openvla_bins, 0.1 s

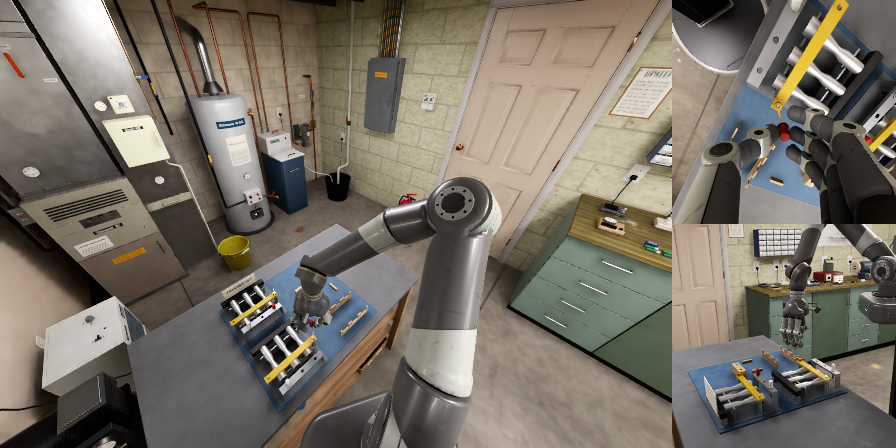R -87 346 797, -9 77 63, -95 -25 17, 11, tips 0 -18 176, 30 13 177, 0 16 178, -30 14 178. Base. Camera 924, 0 -79 -61

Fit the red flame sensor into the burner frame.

130 139 115 128 120 122 13 128 128 128 128 129 128 128 129 128 128 128 128 128 128 128
